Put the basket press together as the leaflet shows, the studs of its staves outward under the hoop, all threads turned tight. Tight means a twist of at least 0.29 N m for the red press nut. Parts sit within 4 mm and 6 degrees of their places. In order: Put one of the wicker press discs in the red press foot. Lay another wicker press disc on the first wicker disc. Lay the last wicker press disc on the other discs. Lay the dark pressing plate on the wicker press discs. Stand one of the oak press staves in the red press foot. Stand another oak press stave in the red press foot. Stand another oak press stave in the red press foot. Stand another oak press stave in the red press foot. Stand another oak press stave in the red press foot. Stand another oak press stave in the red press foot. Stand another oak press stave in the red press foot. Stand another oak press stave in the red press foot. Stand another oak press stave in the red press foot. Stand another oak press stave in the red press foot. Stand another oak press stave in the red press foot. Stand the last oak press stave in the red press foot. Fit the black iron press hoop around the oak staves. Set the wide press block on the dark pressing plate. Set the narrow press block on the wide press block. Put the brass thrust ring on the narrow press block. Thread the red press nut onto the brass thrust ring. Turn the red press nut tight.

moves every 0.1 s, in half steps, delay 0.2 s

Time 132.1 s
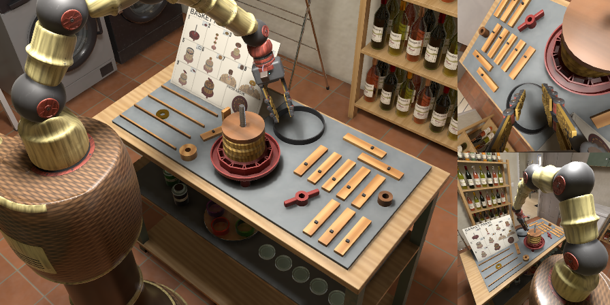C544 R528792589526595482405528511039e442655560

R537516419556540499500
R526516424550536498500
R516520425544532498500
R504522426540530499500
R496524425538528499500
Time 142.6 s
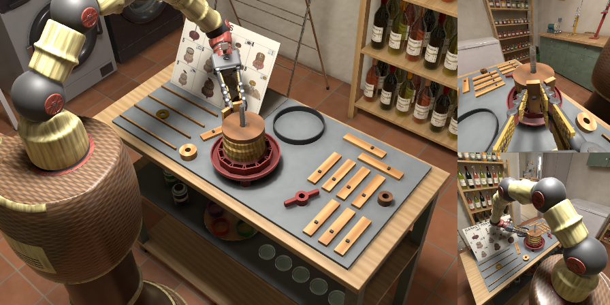C544 R487778591518545413402499479029e430671594

hold
hold
R498496498500500502510
R498496498500500502507
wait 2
R498496498500500500500
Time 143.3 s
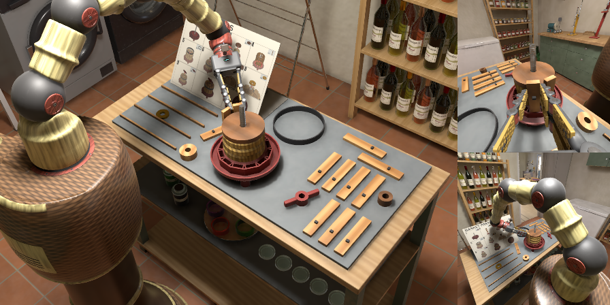C544 R487779591518545413402499479029e430671594

hold
R498498498
hold
hold
hold
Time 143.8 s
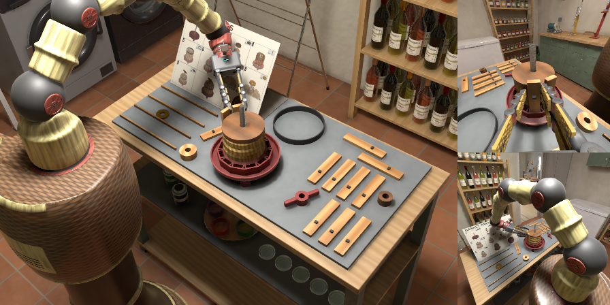C544 R486779591518545413402499479036e430671594

hold
hold
hold
hold
R494486526502502500494
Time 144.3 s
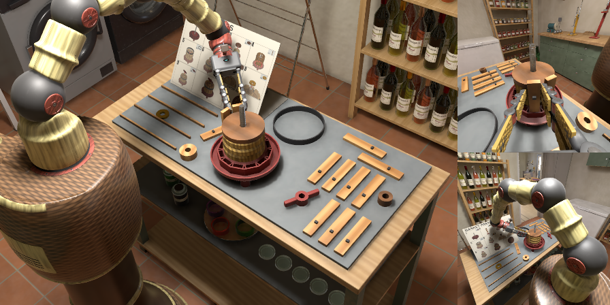C544 R486779591518545413402499479036e430671594

R488472549504506496500
R488456549519526488500
R492450523534548477500
R500444500544562472500
R503448486547566470500
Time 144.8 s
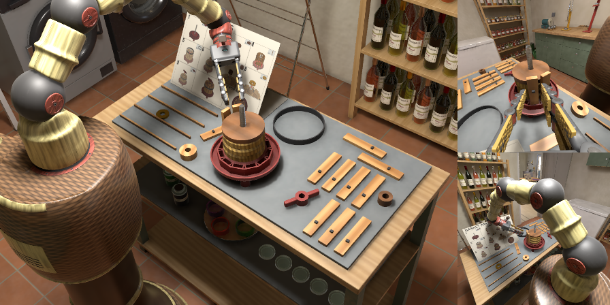C544 R484773599508554416400509496031e430666593

R504460480549566470500
R502472478549566470500
R502482478547564470500
R500488478547564470500
R500492480547564470500
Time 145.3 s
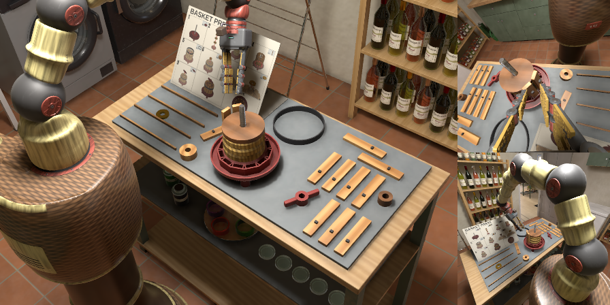C544 R486765595487584448420522556030e431644573

R500492480547564470500
R500494480544562472500
R500496478540556473500
R502502472530542480500
R505508468519526488500
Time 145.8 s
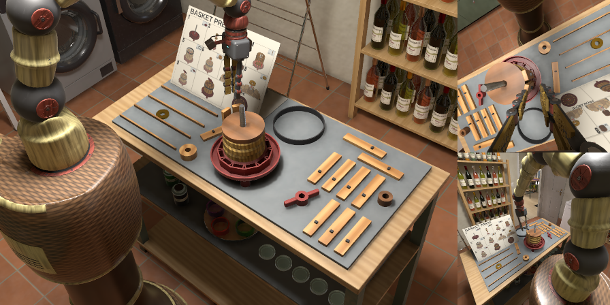C544 R486764590494599491467507594030e423628552

R504512474508512495500
R501510484
R501502492
hold
hold
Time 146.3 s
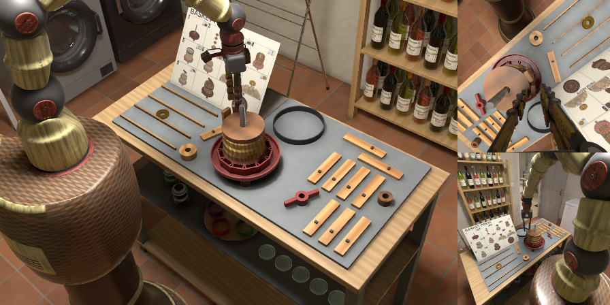C544 R488767585499600500479500598030e422626546

hold
hold
R496498500
hold
R496498502
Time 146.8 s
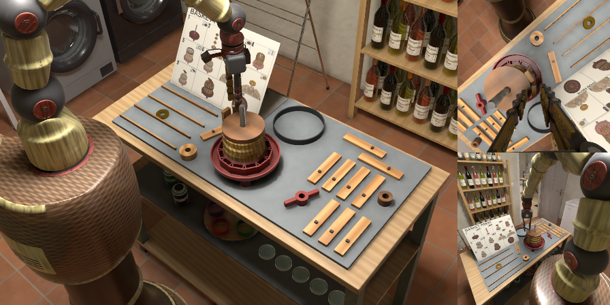C544 R488766585499600499479500598030e422626546

R496498502
hold
hold
R496496500
hold
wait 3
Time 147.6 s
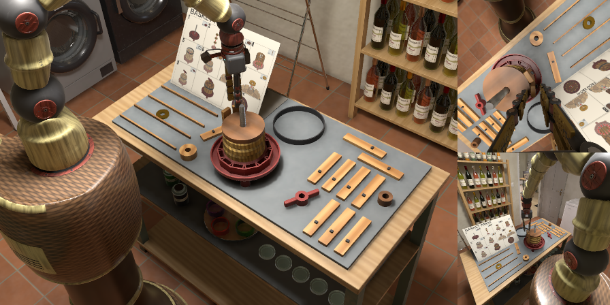C544 R487767585499600499479500598030e421626547

hold
hold
hold
Re494512498
R498494498
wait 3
R496510500502500500500
R496524498504500498500
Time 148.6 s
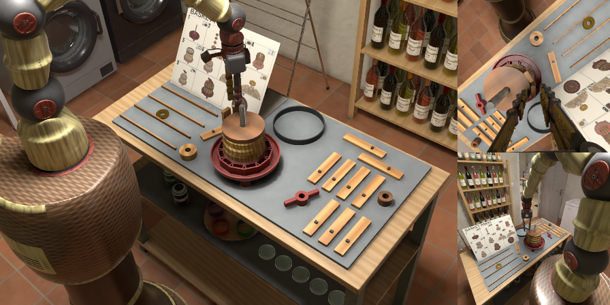C544 R488766585499600499479500598030e421627546

R496528498
R498520498
R498510500
hold
R496496500
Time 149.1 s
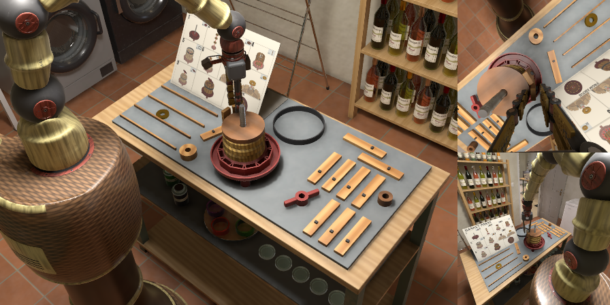C544 R488772585500600501479499598030e423629547

R496496498500500500470
hold
hold
hold
hold
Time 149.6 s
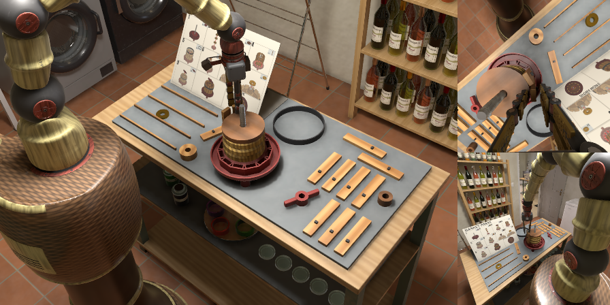C544 R488772585500600501479499598028e423629547

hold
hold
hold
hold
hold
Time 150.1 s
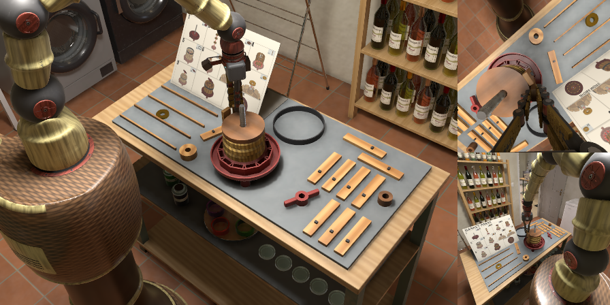C544 R488772585500600501479499598011e423629547

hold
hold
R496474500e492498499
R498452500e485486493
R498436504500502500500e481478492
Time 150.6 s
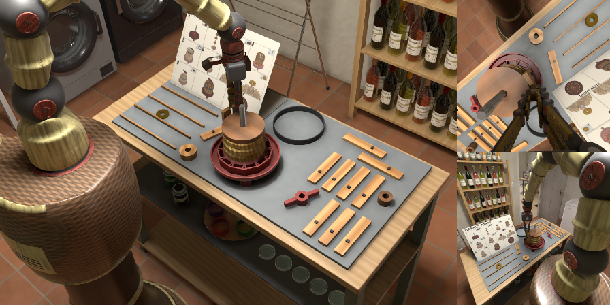C544 R488771585500600501479499598011e422629547

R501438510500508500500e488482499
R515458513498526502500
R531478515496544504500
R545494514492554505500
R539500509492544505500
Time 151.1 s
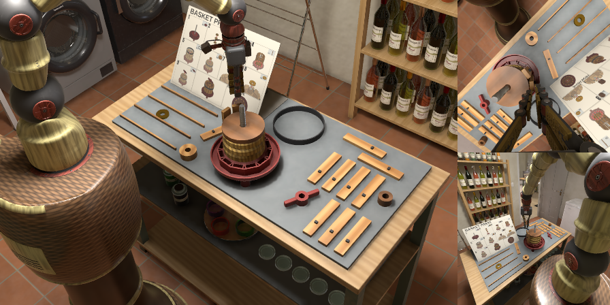C544 R491760587499600500495500600000e421626546

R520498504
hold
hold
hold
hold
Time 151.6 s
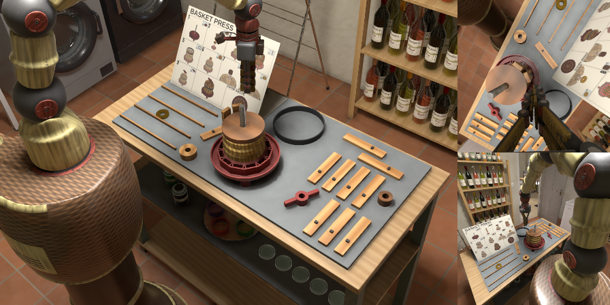C544 R496760589496600497514504599000e425628548

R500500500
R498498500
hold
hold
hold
